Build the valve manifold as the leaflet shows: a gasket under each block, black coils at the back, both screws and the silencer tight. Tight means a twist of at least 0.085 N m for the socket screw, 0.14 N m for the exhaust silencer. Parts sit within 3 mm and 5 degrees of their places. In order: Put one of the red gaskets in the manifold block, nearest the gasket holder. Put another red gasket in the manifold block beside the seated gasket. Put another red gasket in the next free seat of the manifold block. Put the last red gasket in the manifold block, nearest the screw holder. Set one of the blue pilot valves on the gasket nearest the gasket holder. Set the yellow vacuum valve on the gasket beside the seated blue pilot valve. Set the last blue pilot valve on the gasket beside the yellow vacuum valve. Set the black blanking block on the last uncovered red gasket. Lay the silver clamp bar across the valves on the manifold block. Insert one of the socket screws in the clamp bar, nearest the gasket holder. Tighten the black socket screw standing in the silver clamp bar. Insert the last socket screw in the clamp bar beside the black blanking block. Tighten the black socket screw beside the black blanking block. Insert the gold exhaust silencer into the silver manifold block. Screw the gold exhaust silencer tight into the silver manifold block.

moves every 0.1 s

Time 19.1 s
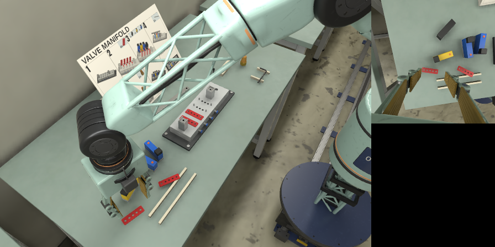C551 R460692333502600502578497562082e558550361

R495523489
R499513498
hold
hold
hold
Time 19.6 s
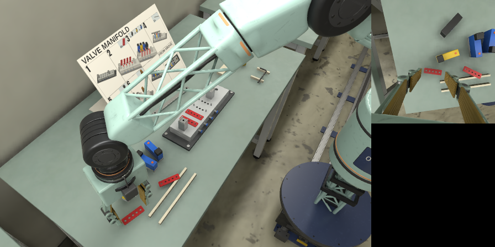C551 R459698331500600500578500562082e556554360

hold
R500507499500501500500
R500513499500502500500
R500518499
R500517500
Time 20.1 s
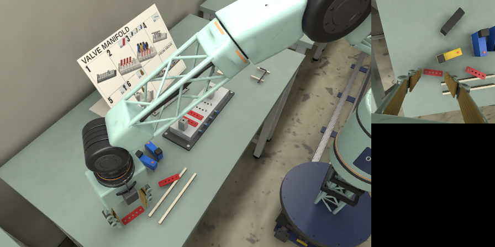C551 R459704330501600500580499561082e555556359

R500514500
R500512500
hold
R500502500
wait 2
R500503500500500500490
R500503500500500500490
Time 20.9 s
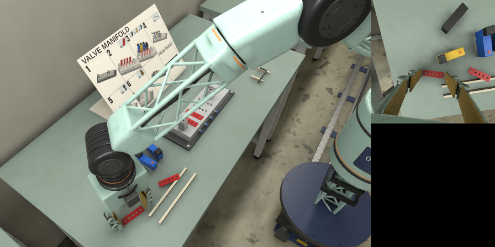C551 R459707330500600500580500561083e554558359

R500503500500500500490
hold
R500503500500500500492
R500503500
R500503500500500500492
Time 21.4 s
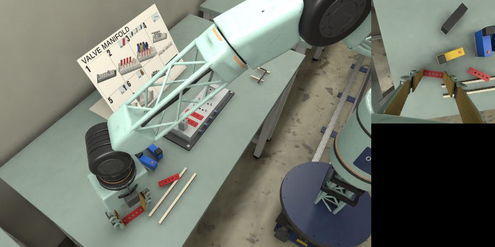C551 R459707330500600500579500561072e554558359

hold
hold
hold
R500494500
R500481501
R504461506
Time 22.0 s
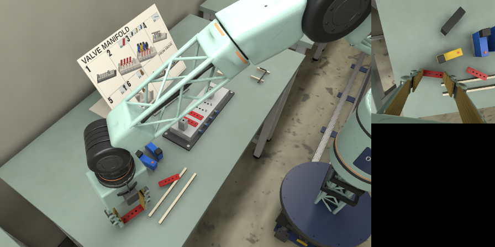C551 R459702331500600500579500561071e555556359

R508449514500501500500
R515452528500508499500
R520464540500515499500
R526480550500520498500
R529489555500522498500
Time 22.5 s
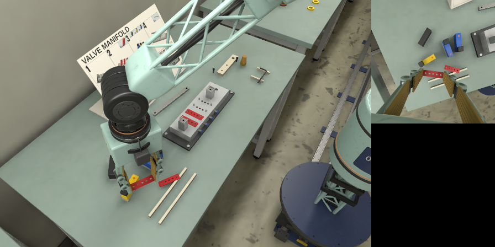C551 R469683349498600499591502542071e566536370

R530496558501523498500
R531498559501522498500
R531498558501521498500
R530498558501520498500
R531498559502521497500
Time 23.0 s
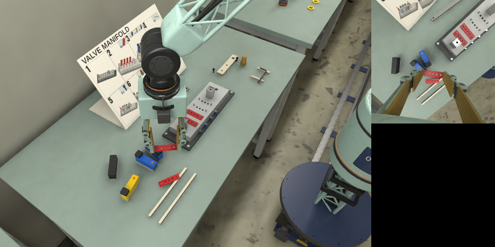C551 R486682378498600498600502504071e576522387

R531498558502521498500
R530499558502521498500
R530498558501520498500
R530498558501520498500
R531498558502521498500
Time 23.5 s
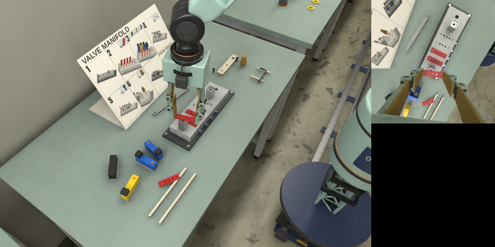C551 R502681407499600498594501467071e585513403

R530499556502524498500
R528503553502524498500
R522516543501516498500
R515528530502507499500
R508531516
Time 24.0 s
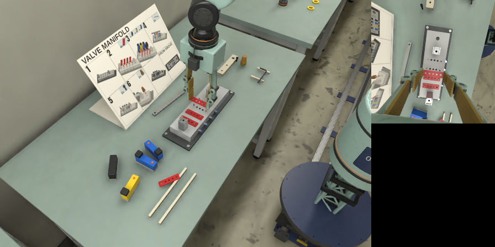C551 R514688429500600499582499442071e589511417

R503523506
R500511501
hold
R500501500500500500500
R500501500
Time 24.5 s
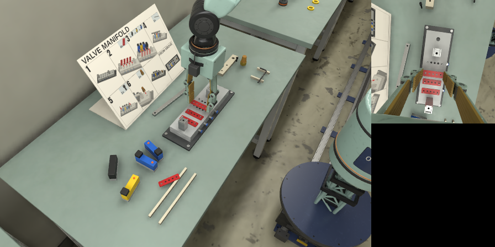C551 R515693429500600500582500442071e585514417

hold
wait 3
R500501500
R500503500500501500500
R500505499
R500506499
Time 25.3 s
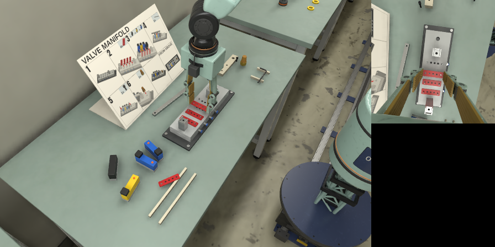C551 R515694429500600500581500442071e584515417

R500506500
R500506501
R500505500
R500503500
hold
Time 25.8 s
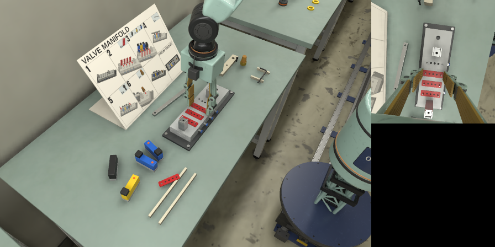C551 R515697429500600500581500442071e583516418

hold
R500500500500500500510
hold
hold
hold
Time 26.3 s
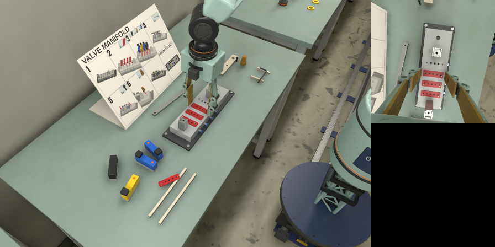C551 R515697429500600500581500442081e583516418

R500496500
R500487500
R499475495
R494462485
R488461472499495499500
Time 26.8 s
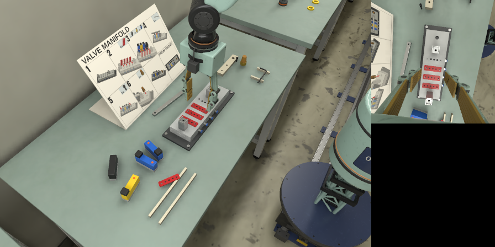C551 R513685426499600500581501442081e588511415

R483474459498483497500
R479491449498473496500
R476502443498472495500
R475504440497474496500
R474506440497476496500
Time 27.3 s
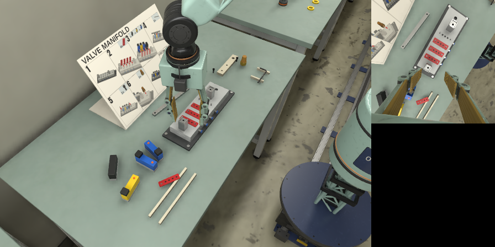C551 R503681402506600499597494477081e583515401

R475505440497476497500
R475505440498476497500
R476506441498475497500
R477507443498473496500
R480513450499475497500
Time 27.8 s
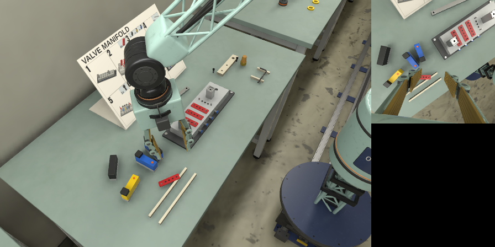C551 R488683369515599503595485527081e571528383

R484526461499485499500
R490534475499495500500
R494531489498499501500
R498520497
R500509500
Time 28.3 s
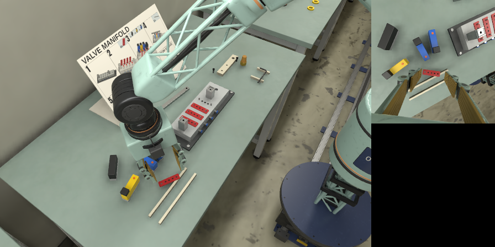C551 R484696360516599504592484536081e562540375

hold
hold
hold
hold
R502506497501501501500
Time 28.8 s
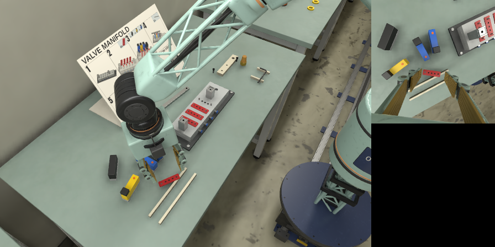C551 R484696360515599503592485536081e562539375

R503512495502501501500
R503517494502500501500
R502518496
R501516498
R500513500
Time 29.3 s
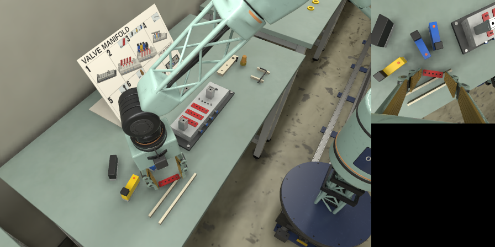C551 R485705358514599505592485535081e560543372

hold
R500502500
hold
hold
R501501500500500500485
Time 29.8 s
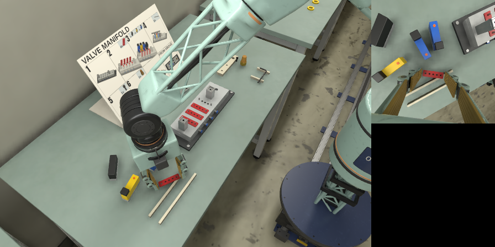C551 R485705358514599505593486535081e560543372

hold
hold
hold
hold
hold
R499492500500500500493
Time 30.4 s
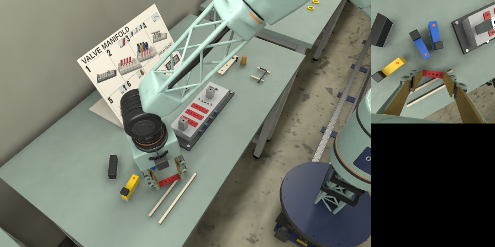C551 R486705358514599505593485535072e560543372

R500480501500500500504
R502461507
R506450515500502500500
R511452528501508500500
R517464540503515501500
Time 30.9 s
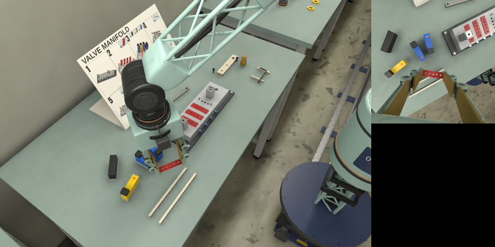C551 R488686364512599505594487531072e569530377

R521481551504520502500
R524490557505522503500
R524496560506522503500
R524498559506521502500
R524498560507521501500
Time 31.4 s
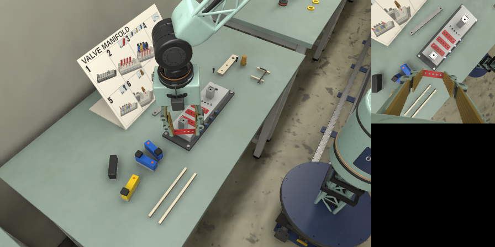C551 R500681392508599507599493493072e581517392

R525498560507520501500
R525498560507520501500
R525498560507521501500
R523500558508523500500
R522504554509524499500
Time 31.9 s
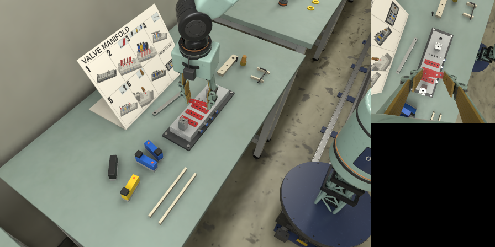C551 R514680423509599512590498455072e588511406

R518517543507516499500
R512529530505507499500
R506530516
R502523506
R501511500
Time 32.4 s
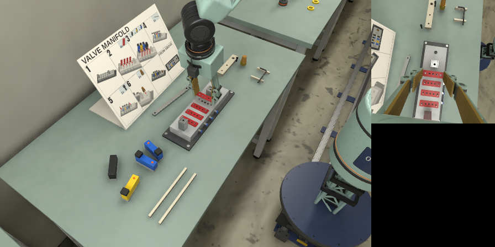C551 R520691436513598517581500442072e582516413

hold
hold
hold
hold
hold
R499502500
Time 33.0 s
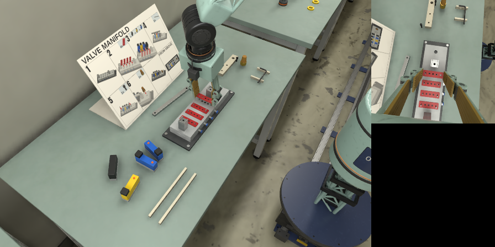C551 R520692436512598518582500442072e582516412

R499503500501500500500
R500505500
R500506500
R500506500
R500506500
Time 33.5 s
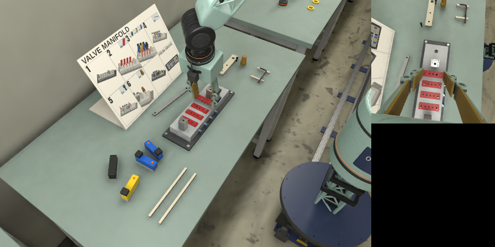C551 R519694436512598519582501442072e580518412

R500506500
R500505500
hold
hold
R500500500500500500510
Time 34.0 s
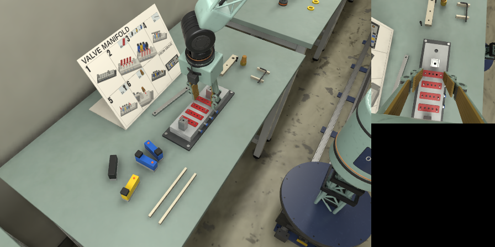C551 R520696436512598518582501442072e579519412

hold
hold
hold
R500497500
R500488499
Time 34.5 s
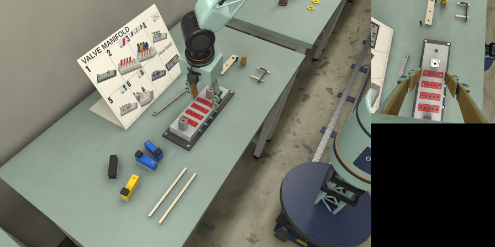C551 R520696436512598518582501442082e579519412

R496477495500500501506
R486468484499502501500
R475470472497503501500
R464482461496505502500
R459494454495506503500
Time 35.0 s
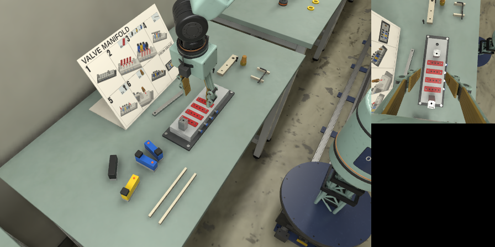C551 R510683426510598515579501439088e583515407

R457499451494506503500
R457499451494506504500
R457499452494506505500
R457500452494506505500
R457499452494506505500
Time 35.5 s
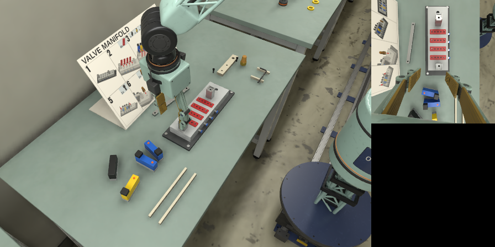C551 R488682402506600507572500431088e574523397

R459503454494506505500
R466512462495505505500
R476520474496503505500
R488522486
R496517495
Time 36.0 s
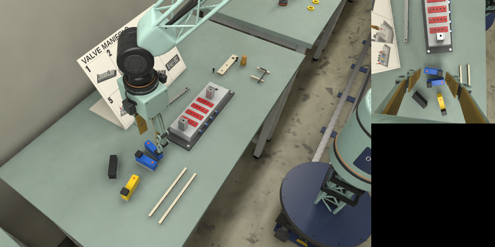C551 R473687386502600502567500426088e566533391

R500509500
hold
hold
hold
hold
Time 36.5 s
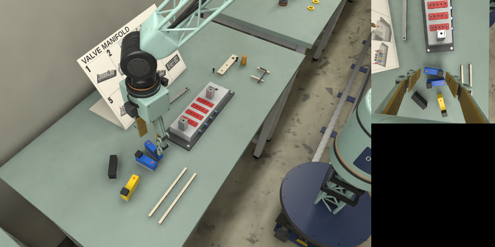C551 R473690385500600500567500426088e566533391

hold
R500508500
R500516500
R500523500
R500523500
R500519500
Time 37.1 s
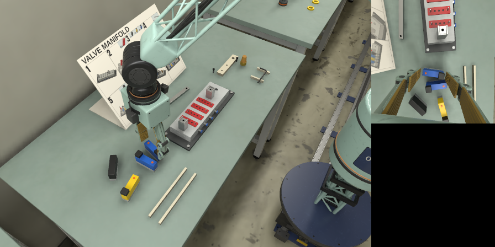C551 R473698385500600500567500426088e562537391

R500515500
R500507500
hold
hold
hold
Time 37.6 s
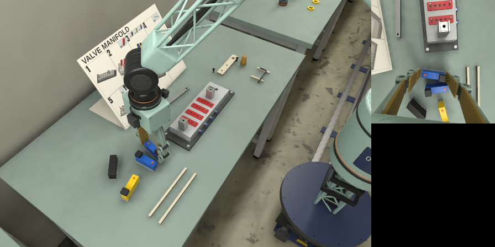C551 R473702385500600500567500426088e561539391

hold
R500500500500501500477
hold
hold
hold
hold
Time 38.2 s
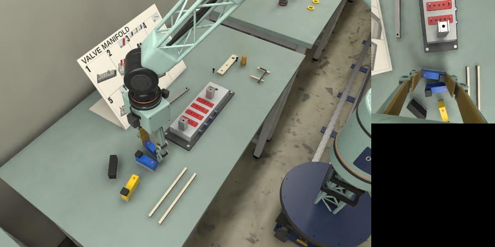C551 R473702385500600500566500425075e561539391

hold
R500495500
R500487500
R502472502
R506457505
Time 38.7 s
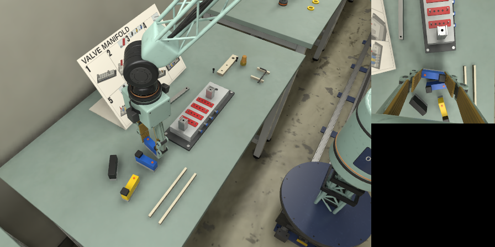C551 R473694386499600500566501425075e563535391

R510452509500504499500
R514459513500511499500
R513474514500521499500
R511485512500531498500
R509491509500537498500
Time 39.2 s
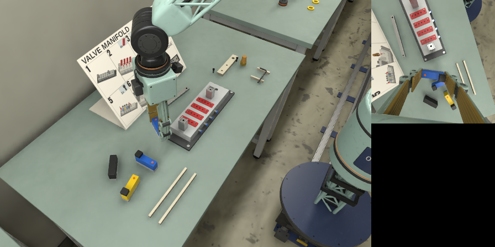C551 R479678392499600500536500407075e574523395

R508493507500540499500
R509493508500539500500
R509494509500538500500
R510495511500538499500
R512494512500539499500
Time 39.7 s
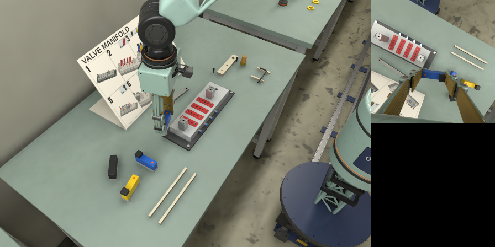C551 R484676395500600500473500404075e578519397

R513494512500538499500
R514496513500538499500
R514496513500539499500
R515496514500539499500
R514495514501539500500
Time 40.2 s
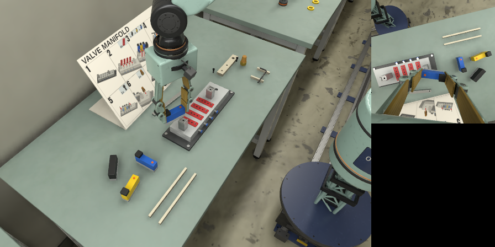C551 R492673403500600500413500450075e583515401

R514496513501538499500
R512497511500538499500
R511498510500538499500
R510500510500539499500
R508501509501539500500
